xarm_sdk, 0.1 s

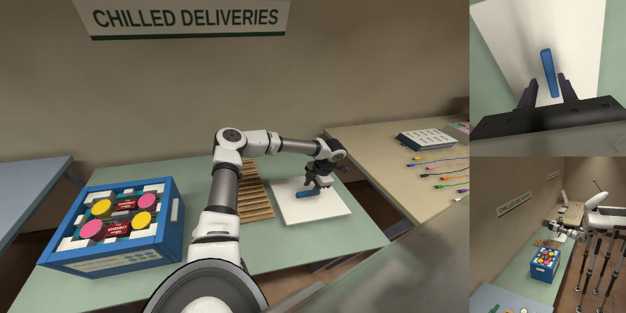R 485 -493 76, 0 1 -100, -98 21 0, 40. Base. Camera 246 -32 658, 66 -28 -70, -39 -92 0
arm.set_servo_cartesian([485.2, -493.4, 76.2, -180.0, 0.9, -102.4])
arm.set_gripper_position(312)
base.move(0.0, 0.0, 0.0)

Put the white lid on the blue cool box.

arm.set_servo_cartesian([483.9, -492.8, 72.9, -180.0, 0.8, -102.4])
